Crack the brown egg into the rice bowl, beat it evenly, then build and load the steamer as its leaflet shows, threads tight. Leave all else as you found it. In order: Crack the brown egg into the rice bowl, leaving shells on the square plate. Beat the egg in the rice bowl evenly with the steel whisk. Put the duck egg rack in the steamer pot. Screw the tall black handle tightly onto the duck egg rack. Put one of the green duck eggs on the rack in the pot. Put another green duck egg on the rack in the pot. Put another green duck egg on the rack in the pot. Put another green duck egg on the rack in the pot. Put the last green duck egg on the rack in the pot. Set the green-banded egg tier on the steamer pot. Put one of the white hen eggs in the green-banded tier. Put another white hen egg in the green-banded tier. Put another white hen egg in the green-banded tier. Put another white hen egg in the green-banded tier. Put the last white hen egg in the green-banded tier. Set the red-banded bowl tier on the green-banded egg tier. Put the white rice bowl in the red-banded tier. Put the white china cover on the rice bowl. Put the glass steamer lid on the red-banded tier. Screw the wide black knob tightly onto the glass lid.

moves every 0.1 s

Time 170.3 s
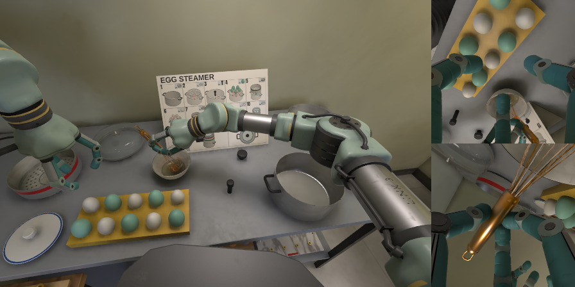C544 R454603359414550506496504400009t500477647i505504644m492504644e564563320 L423583317500600500404500530051t500534646i529484646m471483646e370514271 E504544

R471500477
R503499467
R533497485
R529497518
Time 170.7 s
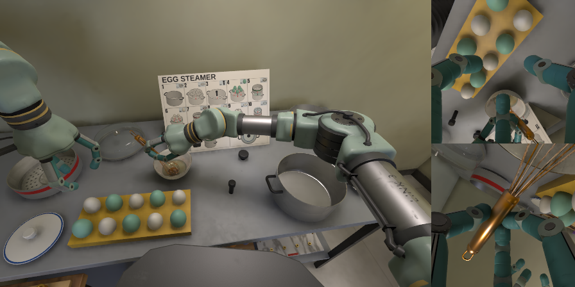C544 R455603353414550506496504400009t500477647i505504644m492504644e567561320 L423584317501600500404501530051t500534646i529484646m471483646e372514270 E504544

R499497533
R473499510
R471500477
R503499467
